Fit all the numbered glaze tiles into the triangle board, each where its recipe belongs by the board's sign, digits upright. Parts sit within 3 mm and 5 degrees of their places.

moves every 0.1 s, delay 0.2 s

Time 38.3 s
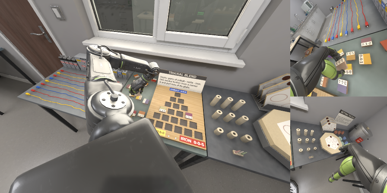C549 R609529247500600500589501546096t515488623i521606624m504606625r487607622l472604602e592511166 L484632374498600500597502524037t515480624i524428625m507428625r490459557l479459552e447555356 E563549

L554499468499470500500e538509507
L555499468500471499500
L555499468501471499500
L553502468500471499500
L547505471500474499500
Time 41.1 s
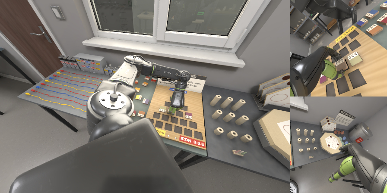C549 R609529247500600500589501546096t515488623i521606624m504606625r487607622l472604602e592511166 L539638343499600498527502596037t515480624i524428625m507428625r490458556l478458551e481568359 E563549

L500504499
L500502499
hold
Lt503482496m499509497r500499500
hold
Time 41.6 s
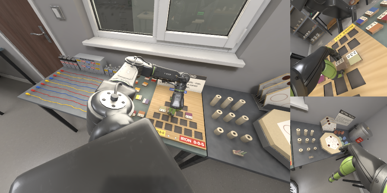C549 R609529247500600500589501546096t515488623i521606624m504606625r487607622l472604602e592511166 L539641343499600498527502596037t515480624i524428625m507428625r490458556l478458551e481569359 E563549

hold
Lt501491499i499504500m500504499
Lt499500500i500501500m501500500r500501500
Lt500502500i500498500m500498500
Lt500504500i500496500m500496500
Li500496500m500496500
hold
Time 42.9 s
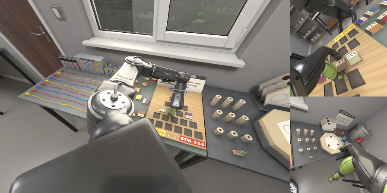C549 R609529247500600500589501546096t515488623i521606624m504606625r487607622l472604602e592511166 L539640343499600498527502596048t515485624i524423625m507422626r490458556l478458551e481569359 E563549

L472484509500481500500m499500500r500501506l500502504
L460488513500472500500r500500503l501502505
L450493517499465500500r500500502l501501504
L444497519499460499500r500500502l501500504
L441499519500458500500r500500502l500500502
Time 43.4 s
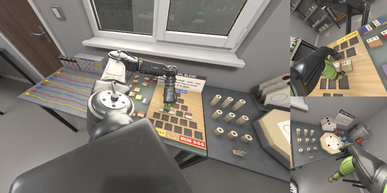C549 R609529247500600500589501546096t515488623i521606624m504606625r487607622l472604602e592511166 L526632348500600498494502600047t515485624i524422625m506422626r490459562l478461556e464562360 E563549

L440499519500457500500r500500502l500500501
L440498520500457500500r500500502e446466466
L441499520500458500500
L441500520500458500500
L439502520500457500500
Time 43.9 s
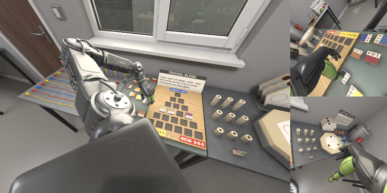C549 R609529247500600500589501546096t515488623i521606624m504606625r487607622l472604602e592511166 L495632359501600499425502566047t515485624i524422625m506422626r490459565l479461559e430545346 E563549

L444504518500460500500
L451509516500465500500e478498472
L463512512500473500500e484505480
L474512509500481500500e490508488
L485509505500489501500
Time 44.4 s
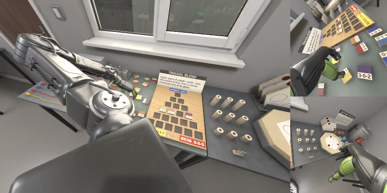C549 R609529247500600500589500546096t515488623i521606624m504606625r487607622l472604602e593511166 L466635369502600499400502500047t515485624i524422625m506422626r490459566l479461559e414536328 E563549

L493504502501495501500
hold
L501499499500500500500
R501500499
hold
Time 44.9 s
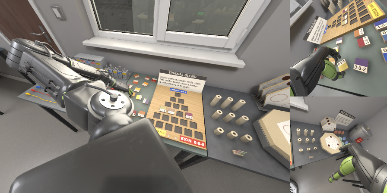C549 R609529247500600500589500546096t515488623i521606624m504606625r487607622l472604602e593511166 L460639371502600500401502485047t515485624i524422625m506422626r490459566l479461559e410538324 E563549

hold
hold
hold
L502499500
hold
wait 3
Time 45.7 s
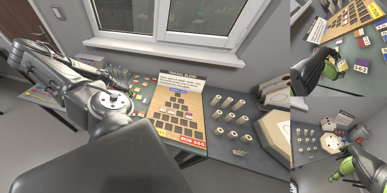C549 R609529248500600500589500546096t515488623i521606624m504606625r487607622l472604602e593511166 L461639371502600500401502486047t515485624i524422625m506422626r490459566l479461559e411538325 E563549

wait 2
L501502500
L501506501501500501500
L502509501
L501510500
L501507500
L500504500t500495500i500505500m500506500
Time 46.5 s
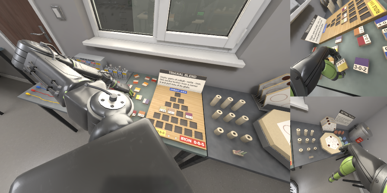C549 R609529248500600500589500546096t515488623i521606624m504606625r487607622l472604602e593511166 L461642371501600501401501486047t515485624i524422625m506422626r490459566l479461559e411540326 E563549

hold
Lt500495500i500505500m500506500
Lt500499500i499500500m500501500
Lt500493499i499503500m500503499r500500499
Lt501486498i499506499m500506498r500500497l500500497
L501498499t501482496i499508498m500509497l501500497
L501491499r500500497
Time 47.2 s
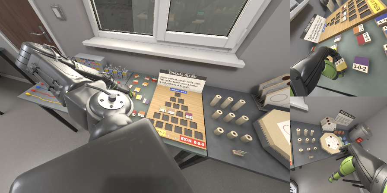C549 R609529248500600500589500546096t515488623i521606624m504606625r487607622l472604602e593511166 L461644372501600501401501485039t515481624i523427626m506427626r490459566l479461559e412542327 E563549

L501484498500501500500t501482496i499509498m500510497r500500497l501499498
L506480495500507500500l501499498
L514480491500514500500r500500497l500500498
L524481485500523500500l500500498
L532483480500532500500r500499497l500500498e510498513
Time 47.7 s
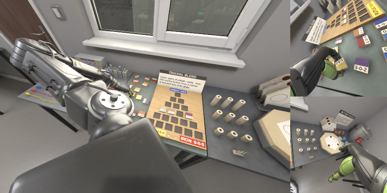C549 R609529248500600500589500546096t515488623i521606624m504606625r487607622l472604602e593511166 L462639371501600501401501490037t515480624i523427625m506428625r490459561l479460555e412538326 E563549

L537488476500539500500
L540494474500542500500r500499498l500499498
L541498473499543500500
L542498472499543500500
L542499472500543500500r499499499l500499499
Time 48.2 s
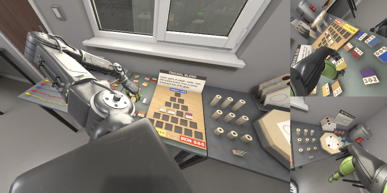C549 R609529248500600500589500546096t515488623i521606624m504606625r487607622l472604602e593511166 L478632360501600500412501548037t515480624i523428625m506428625r490459557l479460552e418537334 E563549

L542499473500542500500
L541500473500542500500
L540502473500542500500
L537505476500538500500
L531507479500532500500
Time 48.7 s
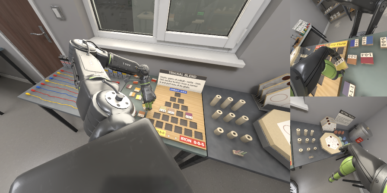C549 R609529248500600500589500546096t515488623i521606624m504606625r487607622l472604602e592511166 L500632346500600498473502596037t515480624i523428625m506428625r490458556l478458551e436549351 E563549

L522506484500523500500e536519510
L514505489501516500500e525510506
L507502494501508500500
L502500497500503500500
L500499498
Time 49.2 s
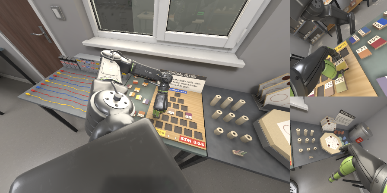C549 R609529248500600500589501546096t515488623i521606624m504606625r487607622l472604602e592511166 L515636336499600498526502597037t515480624i523428625m506428625r490458556l478458551e457561358 E563549

hold
L500499499
hold
hold
hold
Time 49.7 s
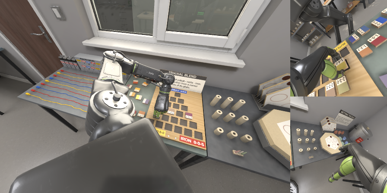C549 R609529248500600500589501546096t515488623i521606624m504606625r487607622l472604602e592511166 L516636336499600498528502596037t515480624i523428625m506428625r490458556l478458551e459562359 E563549

hold
hold
hold
hold
L498499498
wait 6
L501501499500502500500
L501504499
L501506499500502500500
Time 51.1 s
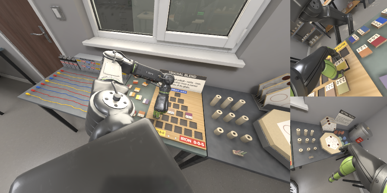C549 R609529248500600500589501546096t515488623i521606624m504606625r487607622l472604602e592511166 L515637336499600498529502596037t515480624i523428625m506428625r490458556l478458551e458562359 E563549

L500506499
L500505499
L499504499
L499502499
hold
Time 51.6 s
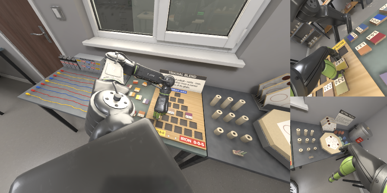C549 R609529248500600500589501546096t515488623i521606624m504606625r487607622l472604602e592511166 L516640336499600498531502595037t515480624i523428625m506428625r490458556l478458551e460563359 E563549

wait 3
L500499499t500491499i500504500m500505499
Lt500501500i500501500m500501500
Lt500502500i500498500m500498500
Lt500504500i500496500m500496500
Li500496500m500496500
